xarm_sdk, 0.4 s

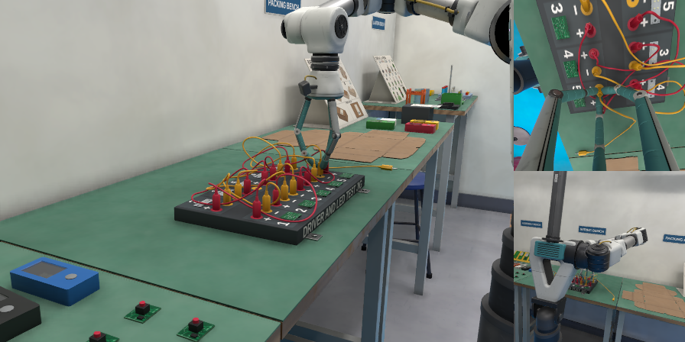R 435 -47 856, 0 1 -100, 77 -64 0, 6, tips 0 -8 198, 8 6 199, -8 5 199. Base. Camera 107 947 1102, 42 -87 -25, -90 -44 1
arm.set_servo_cartesian([435.1, -47.1, 855.8, -179.8, -0.2, 50.1])
arm.set_gripper_position(29)
arm.move_thumb(0.0, -8.3, 198.4)
arm.move_index(8.0, 5.6, 199.0)
arm.move_middle(-8.5, 5.1, 199.0)
base.move(0.0, 0.0, 0.0)

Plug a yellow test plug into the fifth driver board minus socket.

arm.set_servo_cartesian([432.9, -47.1, 844.5, -179.7, -0.1, 50.2])
arm.set_gripper_position(221)
arm.move_thumb(0.0, 22.9, 183.8)
arm.move_index(-30.2, -17.9, 175.9)
arm.move_middle(29.7, -17.4, 175.9)
base.move(-0.1, 0.0, 0.0)
